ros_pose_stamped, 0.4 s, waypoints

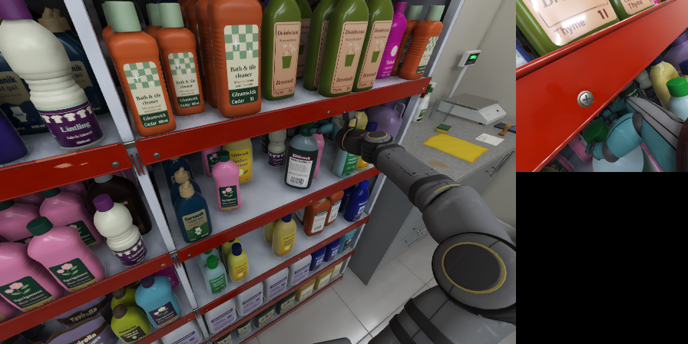R 615 -105 1281, 54 82 -19, 83 -56 -5, 31, tips 11 16 104, 19 59 105, 5 62 105. Base. Head -9 37. Camera 27 144 1572, 79 -13 -60, -16 -99 0
pose: {position: {x: 0.6150, y: -0.1049, z: 1.2809}, orientation: {x: -0.690, y: -0.349, z: -0.551, w: 0.315}}
gripper: {position: 0.0314}
thumb: {thumb_x: 0.0110, thumb_y: 0.0163, thumb_z: 0.1044}
index: {index_x: 0.0192, index_y: 0.0589, index_z: 0.1054}
middle: {middle_x: 0.0046, middle_y: 0.0617, middle_z: 0.1054}
base: {forward: 0.0000, left: 0.0000, turn_left: 0.000}
head: {pan: -0.158, tilt: 0.640}

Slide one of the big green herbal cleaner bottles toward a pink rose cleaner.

pose: {position: {x: 0.6064, y: -0.1080, z: 1.2865}, orientation: {x: -0.689, y: -0.348, z: -0.552, w: 0.316}}
gripper: {position: 0.0169}
thumb: {thumb_x: 0.0190, thumb_y: 0.0493, thumb_z: 0.0924}
index: {index_x: 0.0179, index_y: 0.0433, index_z: 0.1005}
middle: {middle_x: 0.0046, middle_y: 0.0437, middle_z: 0.0984}
base: {forward: 0.0001, left: -0.0001, turn_left: 0.000}
head: {pan: -0.158, tilt: 0.639}
